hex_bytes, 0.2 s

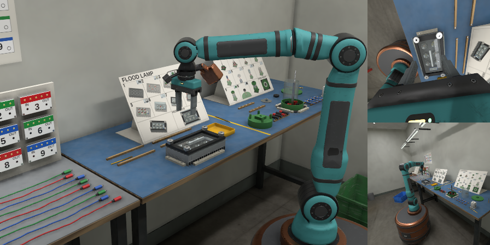R 11 527 1516, 0 100 0, -75 0 66, 60. Base. Camera 730, 0 36 93, 100 -1 0

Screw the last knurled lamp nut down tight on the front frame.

done
